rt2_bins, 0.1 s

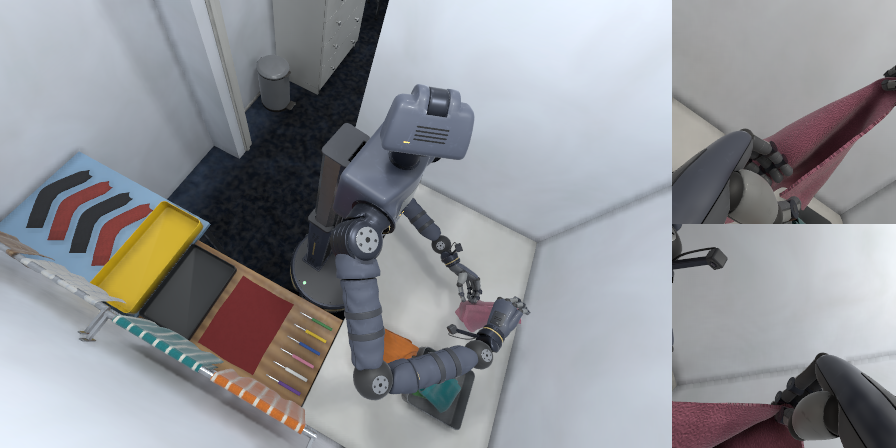R 578 -37 1203, 62 64 -46, -42 76 50, 0, tips 12 44 124, 22 48 125, 2 52 127, -12 47 122, -27 49 109. L 520 -17 1021, 47 -87 -14, -88 -48 0, 24, tips 15 -27 124, 21 -66 125, 4 -66 125, -13 -67 121, -28 -69 109. Base. Camera 96 -499 2085, -12 37 -92, 82 56 12

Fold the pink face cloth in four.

0 128 128 128 128 128 128 255 128 128 128 128 128 128 128 128 128 128 128 128 128 128 128 130 125 127 128 128 128 192 128 128 128 128 128 128 128 128 128 128 128 128 128 128 128 128 128 128
